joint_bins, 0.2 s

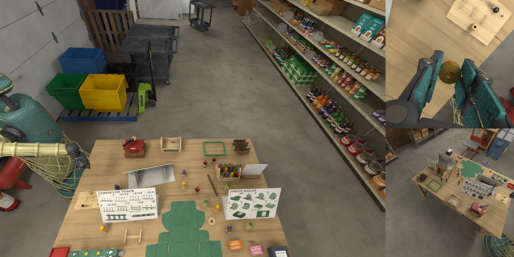R joints 145 31 27 107 -47 -60 -87, 711 -240 312, -1 -1 -100, -83 -56 1, 29. Torso joints 704. Base. Camera 1578 -709 1518, -9 66 -75, 98 20 6

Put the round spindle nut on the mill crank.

119 115 143 115 135 123 116 38 128 128 128 128
